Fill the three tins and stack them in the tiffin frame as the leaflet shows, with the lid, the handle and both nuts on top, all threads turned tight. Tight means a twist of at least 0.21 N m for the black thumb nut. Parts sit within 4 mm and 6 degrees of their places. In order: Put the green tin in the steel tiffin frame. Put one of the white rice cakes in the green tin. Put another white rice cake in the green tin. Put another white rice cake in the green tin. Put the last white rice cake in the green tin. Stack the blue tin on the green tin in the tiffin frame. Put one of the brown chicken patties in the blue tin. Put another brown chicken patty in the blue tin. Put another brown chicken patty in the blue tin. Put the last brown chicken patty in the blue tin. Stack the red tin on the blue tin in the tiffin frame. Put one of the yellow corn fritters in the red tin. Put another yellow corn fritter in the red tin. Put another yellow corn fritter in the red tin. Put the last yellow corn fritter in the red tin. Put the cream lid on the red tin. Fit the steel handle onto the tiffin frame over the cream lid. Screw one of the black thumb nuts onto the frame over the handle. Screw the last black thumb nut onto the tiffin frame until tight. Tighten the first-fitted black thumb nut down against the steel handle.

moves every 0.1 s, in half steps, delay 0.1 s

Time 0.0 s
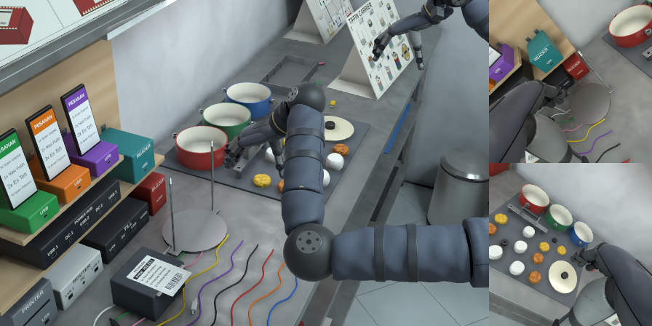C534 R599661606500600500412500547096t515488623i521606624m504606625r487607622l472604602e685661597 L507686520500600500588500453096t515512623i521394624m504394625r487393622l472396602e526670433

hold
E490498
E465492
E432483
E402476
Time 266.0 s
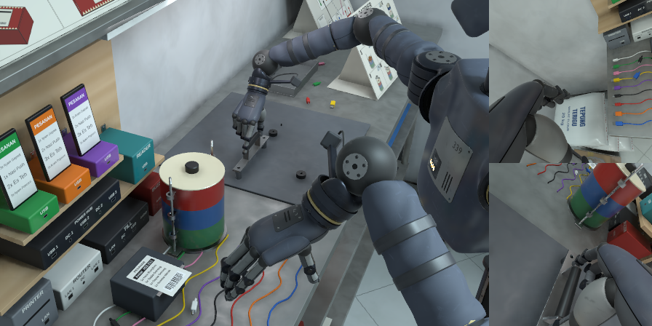C534 R507725608500600500456500410062t515494624i515598625m507543572r490540564l479539558e581641612 L506651401500600500600500507096t515512623i521394624m504394625r487393622l472396602e569646346

Rm500500497r500500497l501500497
Rm500500497r500500497
Rm500500497r500500497l501501498
Rm500500497r500500497l500500498
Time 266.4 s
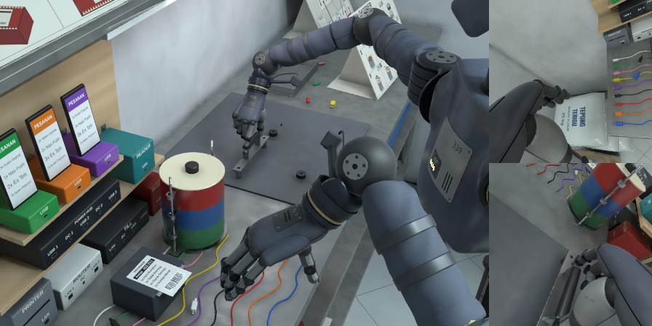C534 R507725608500600500456500410061t515494624i515597625m507543568r490540560l479540555e581641612 L506651401500600500600500507096t515512623i521394624m504394625r487393622l472396602e569646346

R500498500
R500490500m500500497r500501497l500500498
R499480499
R500472500
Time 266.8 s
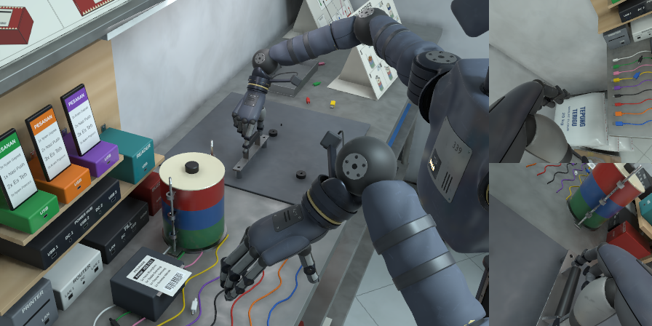C534 R506723608500600500456500410061t515494624i515597625m507543565r490541557l479540552e582641612 L506651401500600500600500507096t515512623i521394624m504394625r487393622l472396602e569646346

R501466499m500501498r499501499l500501499
R501450499
R500434497
R501418490t501520502m500501500r500502499l500501499
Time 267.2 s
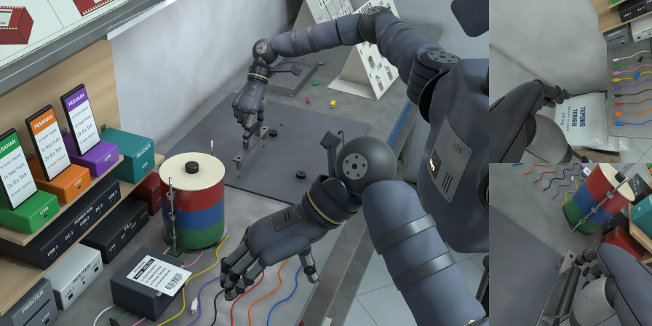C534 R507713608500600500456500410062t515494624i515597625m507544563r490542556l478541551e586640613 L506651401500600500600500507096t515512623i521394624m504394625r487393622l472396602e569646346

R506408477
R509410458
R511418441
R509424429
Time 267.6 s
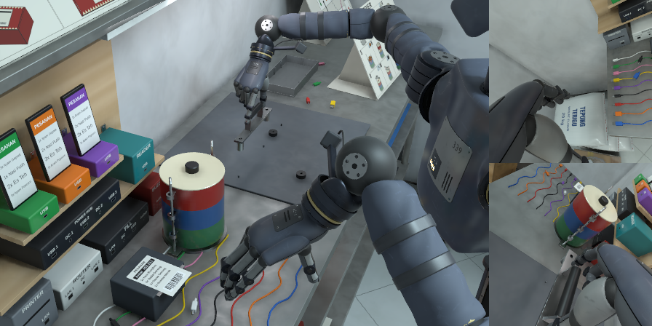C534 R508694599500600500456500410062t515494624i515597625m507545563r490543556l478542551e593640614 L506651401500600500600500507096t515512623i521394624m504394625r487393622l472396602e569646346

R504428425500502500500
R500432424
R496434422
R487438419499500499500
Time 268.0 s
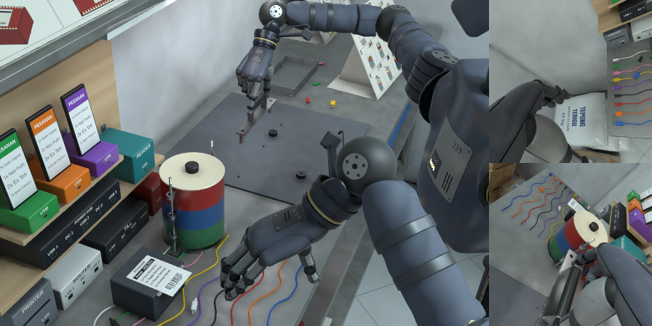C534 R508679583499600501455500411062t516494624i515597625m507545563r490543556l478542551e594639614 L506651401500600500600500507096t515512623i521394624m504394625r487393622l472396602e569646346

R480442418499502499500
R471448416
R462454416
R454462416500502500500e434470484
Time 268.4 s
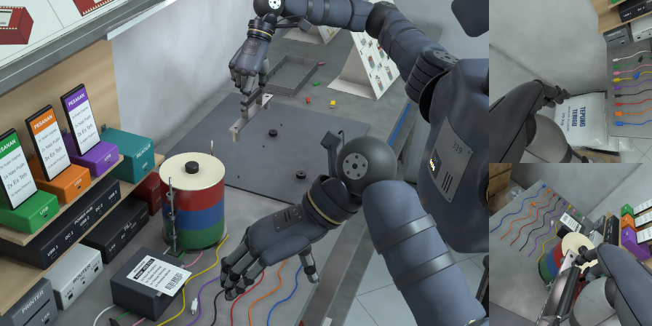C534 R502668565500600500454500411062t516494624i515597625m507545563r490543556l478542551e583636612 L506651401500600500600500507096t515512623i521394624m504394625r487393622l472396602e569646346

R446470418e429464480
R438478423
R432486426499502501500
R427496432
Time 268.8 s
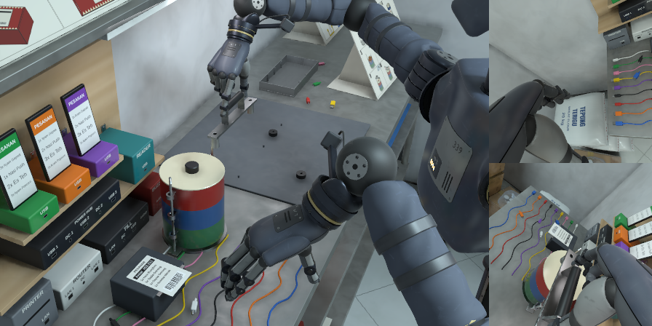C534 R489663547500600500453500412062t516494624i515597625m507545563r490543556l478542551e566629606 L506651400500600500600500507096t515512623i521394624m504394625r487393622l472396602e569646346

R424504438
R429508446500502500500
R438508455
R452508469e460490469
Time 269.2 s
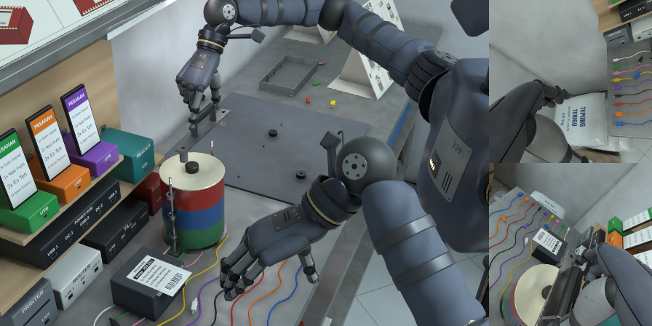C534 R473664535501600500452501412062t516494624i515598625m507545563r490543556l478542551e550626597 L506651401500600500600500507096t515512623i521394624m504394625r487393622l472396602e569646346

R469506480
R486502491
hold
hold
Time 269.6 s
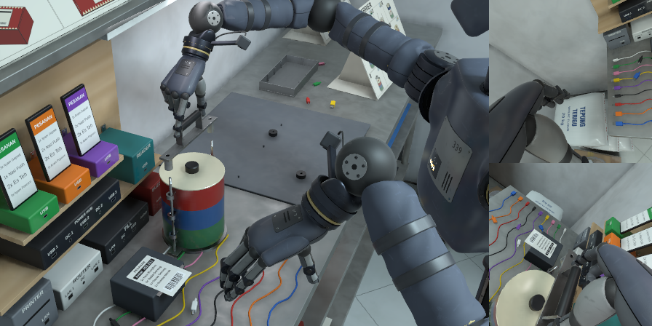C534 R469665532500600500452500412062t516495624i515598625m507545563r490543556l478542551e546625594 L506651401500600500600500507096t515512623i521394624m504394625r487393622l472396602e569646346

R501498501
hold
R504506501500502500500
R506514503
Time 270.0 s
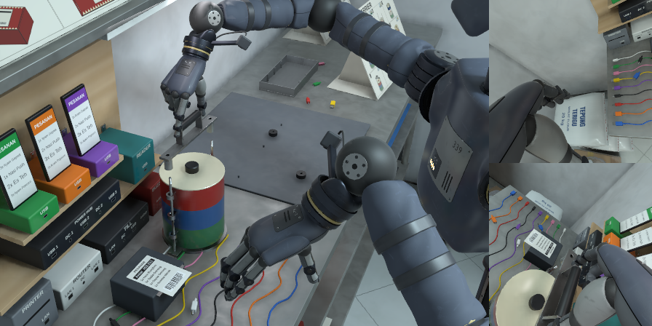C534 R469666533500600500452500412062t516495624i515598625m507545563r490543556l478542551e547625594 L506651400500600500600500507096t515512623i521394624m504394625r487393622l472396602e569646346

R507516504500502500500
R506514503
R503508500499502499500
R501502499
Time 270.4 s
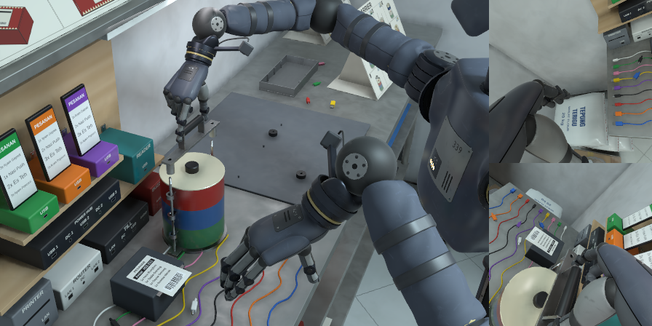C534 R470669533501600500450500413062t516495624i515598625m507545563r490543556l478542551e547627595 L506651401500600500600500507096t515512623i521394624m504394625r487393622l472396602e569646345

R501500499500500500500
hold
hold
R500500500
R500506500500498500500
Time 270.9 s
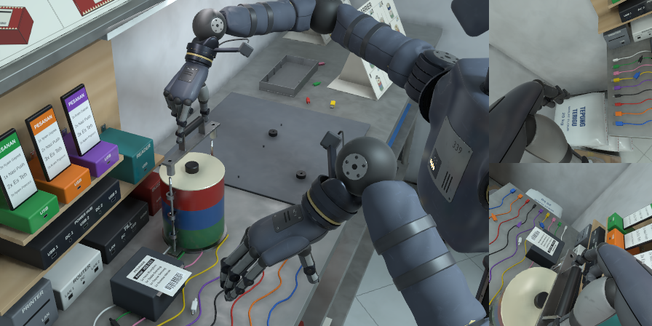C534 R470669533501600500450500413062t516495624i515598625m507545563r490543556l478542551e547627595 L506651401500600500600500507096t515512623i521394624m504394625r487393622l472396602e569646346

R501512499
R501516499
R500516500
R500514500
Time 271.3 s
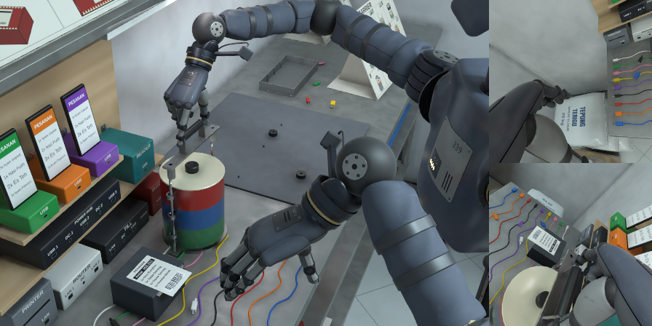C534 R470673533501600500451500413062t516495624i515598625m507545563r490543556l478542551e547628595 L506651401500600500600500507096t515512623i521394624m504394625r487393622l472396602e569646346

hold
hold
hold
R501506501
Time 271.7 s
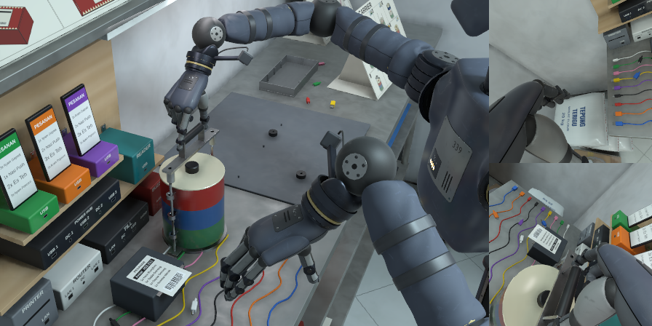C534 R470674533501600500451500413062t516495624i515598625m507545563r490543556l478542551e547629595 L506651401500600500600500507096t515512623i521394624m504394625r487393622l472396602e569646346

R500514500
R500522500500500497500
R500526500
R500524500
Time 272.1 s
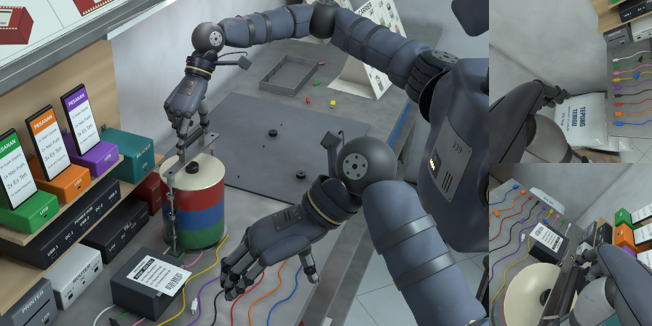C534 R470679533502600500451501413062t516495624i515598625m507545563r490543556l478542551e547631595 L506651401500600500600500507096t515512623i521394624m504394625r487393622l472396602e569646346

R501518499
R501512499
R501512499t501514502i500486502
Rt500505501i500495501
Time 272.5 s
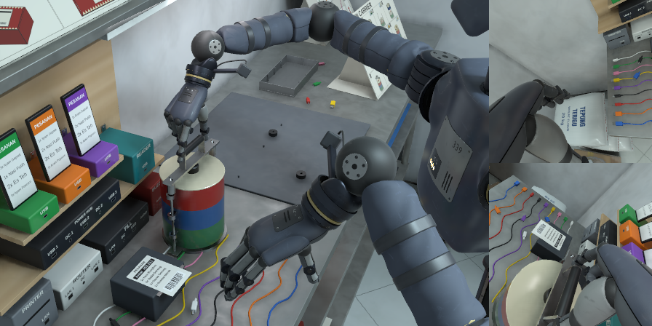C534 R470683533502600500451501413062t516494624i515598625m507545563r490543556l478542551e547632595 L506651401500600500600500507096t515512623i521394624m504394625r487393622l472396602e569646346

Rt500499500i500501500
Rt500498500i500502500
R501498501t500498500i500503500
Rt500497499i500503499
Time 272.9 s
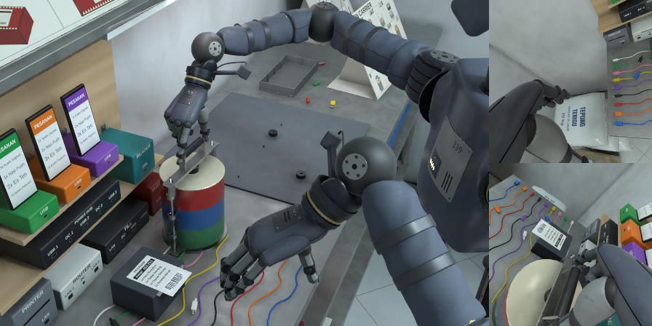C534 R470683533502600500451501413067t516491624i515601625m507545563r490543556l478542551e547632595 L506651401500600500600500507096t515512623i521394624m504394625r487393622l472396602e569646346

Rt500496499i500505499m500499505r500498504l500499504
Rm500500506l500499503
Rm500500506r500498507l501498505
Rm500500505r500500504l500499502
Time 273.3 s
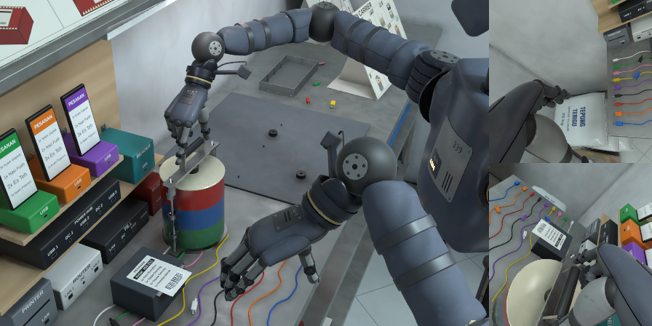C534 R470683533502600500451501413073t516487623i515606624m507545569r490541560l478540554e547632595 L506651401500600500600500507096t515512623i521394624m504394625r487393622l472396602e569646345

Rm500499505r500500504l500500502
Rl500500502
Rr500500502
hold
Rr500499501l501500502
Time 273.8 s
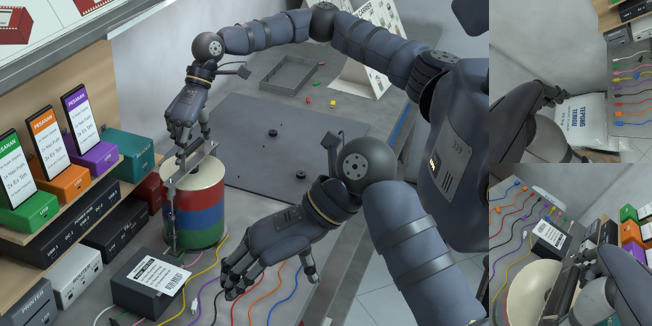C534 R470683533502600500451501413072t516487623i515606623m507544574r490541565l479540558e547632595 L506651401500600500600500507096t515512623i521394624m504394625r487393622l472396602e569646346

Rt499500500r500499501
hold
Rl500499501
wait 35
R500490500e499492499
R500478500e503484500
R500468500
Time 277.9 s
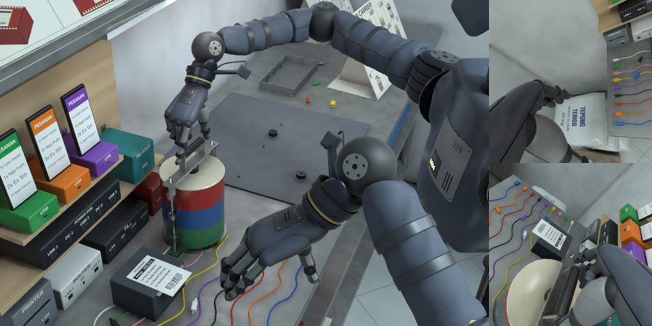C534 R470681533502600500451501413072t515487623i515606623m507544574r490540566l478539560e547630595 L506651401500600500600500507096t515512623i521394624m504394625r487393622l472396602e569646345

R503458500500498500500t500504501i500490502
R511438503500496500500t500512502i500482502
R527424507499492501500t500511501i500484501
R559438517499482501500t500513500i500488500
